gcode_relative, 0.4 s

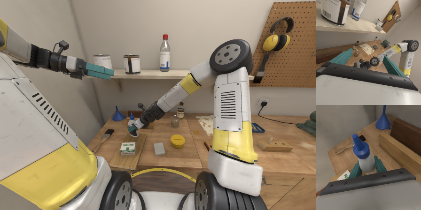R 498 201 110, 31 64 -71, 90 -44 0, 40. L 441 257 464, 45 -83 -34, -77 -55 33, 110. Camera -45 6 562, 89 5 -45, 5 -100 0

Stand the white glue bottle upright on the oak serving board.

T1 G91 G1 X-0.4 Y0.5 Z-23.2 A0.0 B0.0 C0.0 S35.5
T2 G91 G1 X-0.3 Y0.1 Z0.1
